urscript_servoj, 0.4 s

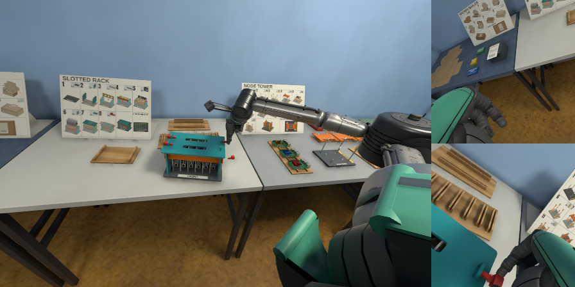R joints 116 86 -111 106 57 -70 67, 505 -483 944, -1 0 -100, 76 -65 -1, 3, tips 16 34 124, 16 59 125, 7 45 63, -10 43 56, -22 42 51. L joints 96 101 -55 129 95 -84 30, 376 358 1126, -1 -1 -100, -100 0 1, 19, tips 15 -23 124, 15 -71 125, 7 -43 74, -10 -40 66, -21 -39 60. Torso joints 235. Base. Head -40 29. Camera 130 -59 1304, 60 -57 -57, -64 -76 9
servoj([2.0198, 1.4963, -1.9339, 1.8470, 0.9947, -1.2277, 1.1727]) # right
rq_move(247) # right
set_thumb([0.016, 0.034, 0.124]) # right
set_index([0.016, 0.059, 0.125]) # right
set_middle([0.007, 0.045, 0.063]) # right
set_ring([-0.010, 0.043, 0.056]) # right
set_little([-0.022, 0.042, 0.051]) # right
servoj([1.6817, 1.7686, -0.9532, 2.2555, 1.6513, -1.4687, 0.5245]) # left
rq_move(205) # left
set_thumb([0.015, -0.023, 0.124]) # left
set_index([0.015, -0.071, 0.125]) # left
set_middle([0.007, -0.043, 0.074]) # left
set_ring([-0.010, -0.040, 0.066]) # left
set_little([-0.021, -0.039, 0.060]) # left
set_torso([0.235])
set_base([0.000, 0.000, 0.0000])
set_head([-0.7007, 0.5001])

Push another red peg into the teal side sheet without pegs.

servoj([2.0122, 1.4632, -1.9308, 1.8368, 0.9962, -1.2330, 1.1960]) # right
rq_move(255) # right
set_thumb([0.016, 0.051, 0.118]) # right
set_index([0.018, 0.042, 0.119]) # right
set_ring([-0.010, 0.044, 0.055]) # right
rq_move(204) # left
set_thumb([0.015, -0.024, 0.124]) # left
set_middle([0.006, -0.043, 0.074]) # left
set_head([-0.6979, 0.5005])
